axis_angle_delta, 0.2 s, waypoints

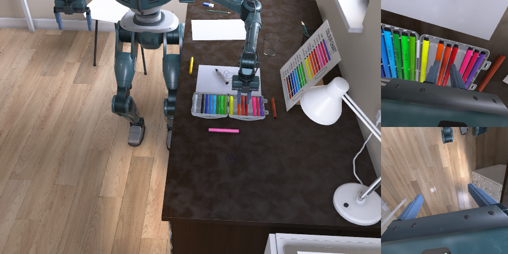R 400 -221 1064, -1 -1 -100, 0 100 -1, 110. L 486 485 781, 0 0 -100, 1 100 0, 27. Base. Camera 1853 335 1937, -72 -4 -70, -6 100 1

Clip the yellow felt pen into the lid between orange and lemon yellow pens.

left position: -0.4 -0.4 2.1; rotation: -0.43 0.90 0.00 0.5
